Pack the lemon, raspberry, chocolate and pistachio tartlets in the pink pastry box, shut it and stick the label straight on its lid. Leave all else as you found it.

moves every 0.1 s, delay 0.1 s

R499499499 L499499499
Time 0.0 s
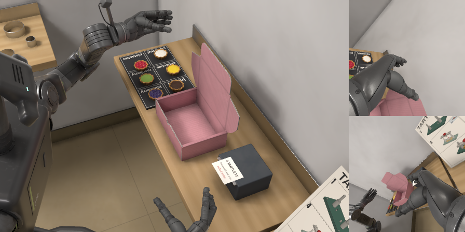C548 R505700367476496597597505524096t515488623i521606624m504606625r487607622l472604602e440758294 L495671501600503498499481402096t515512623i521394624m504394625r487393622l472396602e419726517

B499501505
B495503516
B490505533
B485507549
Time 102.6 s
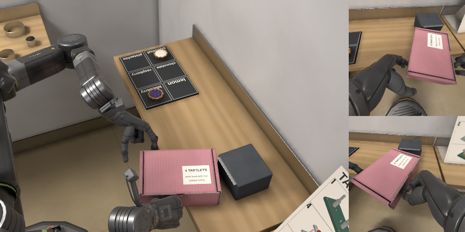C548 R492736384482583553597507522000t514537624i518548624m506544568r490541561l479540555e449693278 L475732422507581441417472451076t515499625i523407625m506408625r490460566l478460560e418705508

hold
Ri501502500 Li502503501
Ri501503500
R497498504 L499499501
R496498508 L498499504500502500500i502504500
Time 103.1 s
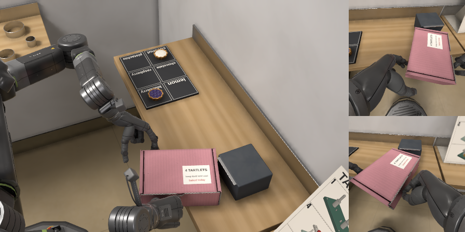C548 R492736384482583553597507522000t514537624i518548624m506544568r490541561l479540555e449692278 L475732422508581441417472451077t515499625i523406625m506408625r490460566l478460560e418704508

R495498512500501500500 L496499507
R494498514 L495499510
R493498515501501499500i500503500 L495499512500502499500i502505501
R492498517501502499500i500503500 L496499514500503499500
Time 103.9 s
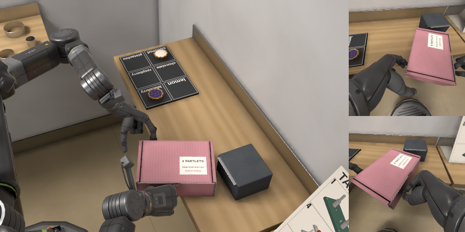C548 R489736393484583554598507518000t514537624i518548625m506544568r490541561l479540555e458690285 L474732432506581442416473453077t515499625i523406625m506408625r490460566l478460560e410704515

R491499525502505500500i500503500e523494526 L500499523501505499500
R491498525502507500500t500503499e524493529 L501499523501506499500
R492498526502507500500e524493530 L503499523501507499500i503507501
R492498526502507500500 L505499523502507499500
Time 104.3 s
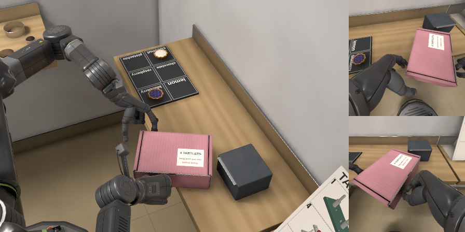C548 R486736402488581557599507510000t514537623i518547624m506544568r490541561l479540555e466688294 L474732442504583444413475457076t515499625i523408626m506408625r490460566l478460560e403704520

R492499526502508500500 L505500522502507499500
R493499525502508500500 L506500521501507499500i502506500
R494499526502508499500 L507499521501507499500
R495499526502509499500 L508499521502508499500
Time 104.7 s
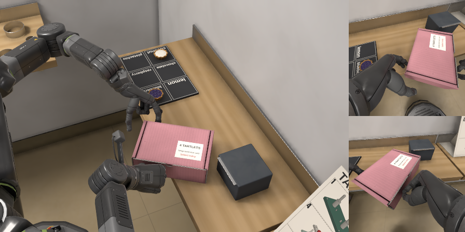C548 R484736412494580559600507500000t514537623i518547624m506544568r490541561l479540555e475686306 L477732452500584446410477463076t515499625i524408626m506408625r490460566l478460560e398704523

R495499526503509500500 L509499520502508498500
R495499525503509500500 L510499519502508498500
R496499525503509499500 L511499518502508498500
R496499525503510499500e511498544 L512499518502508498500i501505501
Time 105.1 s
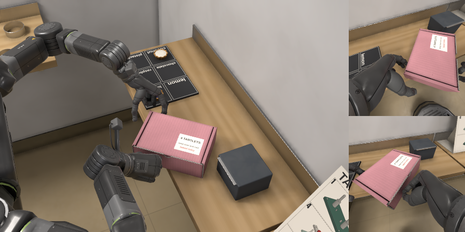C548 R482736421502579562599507488000t514537623i518547624m506544568r490541561l479540555e482687321 L481733462497586449407479470076t515499625i524408625m506408625r490460566l478460560e395704524

R497499525503511499500e509498544 L513499517502509498500e504498499
R498499524502511499500e507501542 L513499516502509498500
R499499524502511499500e504504542 L514499515503509498500
R499499524503511499500 L515499514503509498500
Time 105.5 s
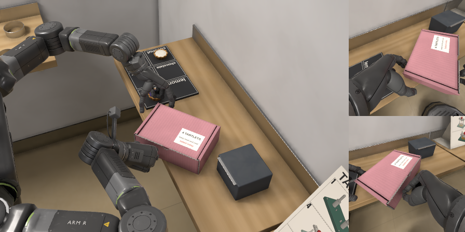C548 R482737431512577563596507474000t514537623i518547624m506544568r490541561l479540555e485686338 L486733470494588452404482479076t515499625i524408626m506408625r490460566l478460560e396703523

R499499524503511499500 L516499513503509498500
R500499523503512499500 L516499511502509498500
R501499523503512499500e496501539 L517499510502509497500
R502499522503512498500e494493538 L518499508503510497500
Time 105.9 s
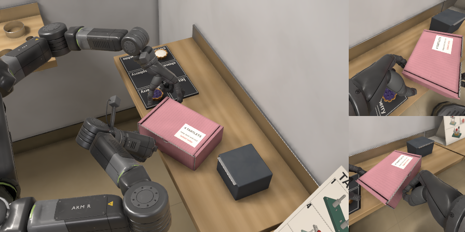C548 R482737440522575563591507459000t514537623i518548624m506544568r490541561l479540555e485688354 L493733477491590457402485489076t515499625i524408626m506408625r490460566l478460560e400703521

R503499521503513498500e493492536 L518499507503510497500
R504498520503513498500 L519499505503510497500
R505498519503513498500 L519499504503509497500i502506500
R506499518503512498500e492513528 L518499502503509497500
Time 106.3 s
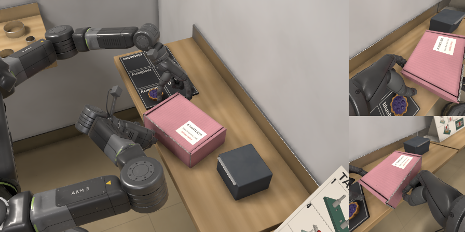C548 R483737448534572560583507445000t514537623i518548624m506544568r490541561l479540555e483686368 L501733482490592461401489500076t515499625i524407626m506408625r490460566l478460560e407703517

R506499516502512498500e493513524 L517499500502509498500
R506499514502511498500 L516499499502508498500i501506500
R506498512502510498500i501504501 L514499498502508498500
R506498510502508498500 L511499498502507498500i501507501
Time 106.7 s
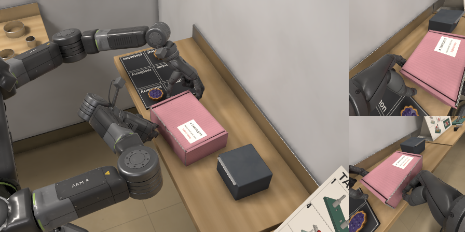C548 R485737454545570556573507432000t514537623i518547624m506544568r490541561l479540555e480690378 L509733483489593465401492510076t515499625i524407625m506408625r490460566l478460560e414702512

R505499509502507499500 L509499498501506498500
R505499508501507499500i500504500 L508499497501505498500i501508501
R504499505501505499500i500504500 L506499496501504499500
R503498502i500504500 L502499496i501509501
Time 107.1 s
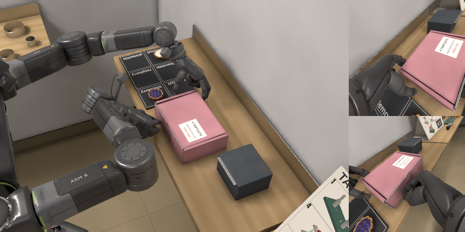C548 R487737458552568552566507425000t514537623i519547624m506544568r490541561l479540555e477692384 L513733484489594468402494517077t515499625i524406625m506408625r490460566l478460560e419702508

Ri500504500
hold
hold
R497497498 L503497501i501509501
R492494495 L507494504
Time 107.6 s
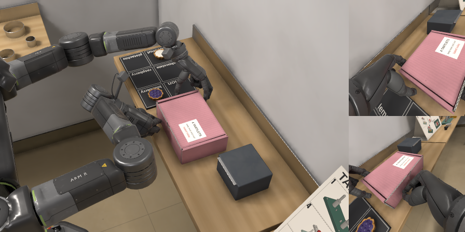C548 R488737459553568551565507424000t514537623i519547624m506544568r490541561l479540555e476692385 L514733484489594468402494518076t515499625i524407625m506408625r490460566l478460560e420702506

R491486493 L507483504
R493476492i500503500e500481497 L502473503500500499500i500497500
R498467492500499500500i500503500e499465493 L498467499498497498500i499493499
R502463492499497500500i500503500e500462488 L494471495496494497500
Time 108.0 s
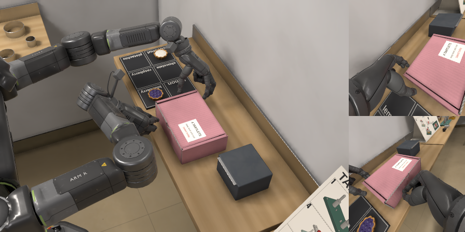C548 R485732457553567551565507424000t514537623i519548625m506544568r490541561l479540555e477689385 L517728485489594468402494519072t515499625i525415626m506408625r490460566l478460560e423698503

R510471492497491501500i500503500e505472478 L491481491493489496500
R517484493495486502500 L489493488491486495500i500498500
R522493494494483502500t501504499i500502500 L489500487489485495500e474514523
R521497495494482502500 L489501486489485495500e474513520
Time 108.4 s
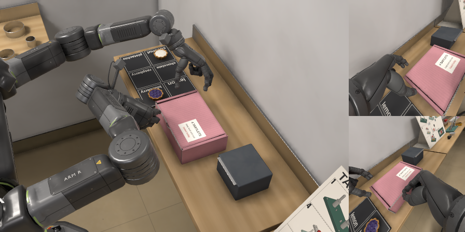C548 R488721455547570554573505431000t514537623i519548625m506544568r490541561l479540555e478677377 L514720483499591459400501505076t515499625i524408625m506408625r490460566l478460560e416699510

R521499496495482502500 L488501486489485495500e474512518
R521499496495482502500 L488502485489485494500
R521499496495482502500 L488502486489485494500
R521500496494482503500 L489501486490486495500
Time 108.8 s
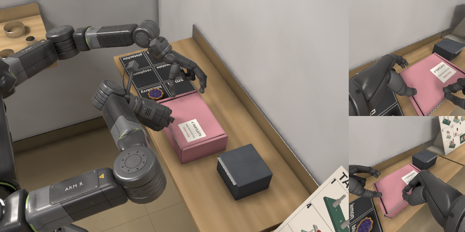C548 R496721454530575558587503451000t514538623i519548625m506544568r490541561l479540555e482675364 L511721477515584447402508484076t515499625i524407625m506408625r490460566l478460560e406703518

R522500496494482503500 L490502488491488496500
R522500496494482502500 L493505490493491497500
R521500496495482502500 L495508493495494498500
R520500497495482502500 L497509495497497499500
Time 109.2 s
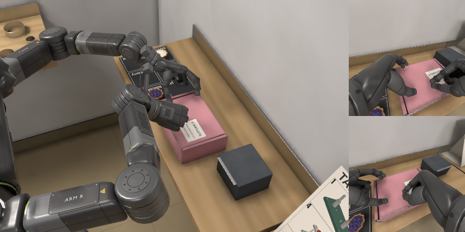C548 R505722452513581557597503474000t514538623i519548625m506544568r490541561l479540555e483676354 L507722472530575442407511466076t515499625i524407625m506408625r490460566l478460560e399707522

R521499497495482502500 L498510498
R521499497494482502500 L499509499
R517501497495485502500 L500505499
R513503498497488501500 L500504498t498500500
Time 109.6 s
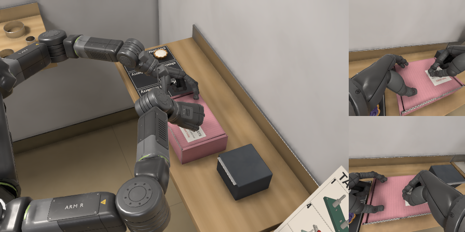C548 R513722451496586552600505499000t514538623i519548625m506544568r490541561l479540555e484677347 L507725471532573440408511463076t517499625i524407625m506408625r490460566l478460560e397710522

R508506498498493500500
R505508498499496500500t501503499 Lt496500499
R502510499
R501510498500499500500
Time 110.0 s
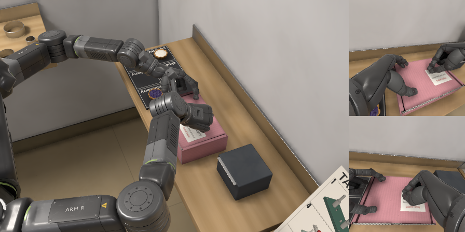C548 R516725451489587547599506511000t514538623i519548625m506544568r490541561l479540555e485679346 L507726472532573440408510463076t517499625i524407625m507408625r490460566l478460560e397710522

R503506492 Lt495500500m499499501
R505506486t501515495i502491495 Lt495500500
R507505481t501527487i504479486m500500499r500500499l500500499
R508504479t501533483i504473482m500500497r500501497l500501498 Lt494500500
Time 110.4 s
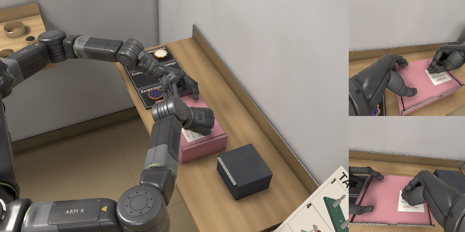C548 R517726449489587548599506512000t517537623i520547625m506544568r490541561l479540555e485681344 L507725471532573440408511463076t517498624i524407625m506407625r490460566l478460560e397710522

R508504478t502532483
R508505478t504531484i506472482m500500497r500501497l500501498 L500504499
R507505480t505531485i507471482m500501497l500501498 Lt494500500
R505505483t501498502i500504501m500500509r500498508l501498507 Lt493500500m500501500
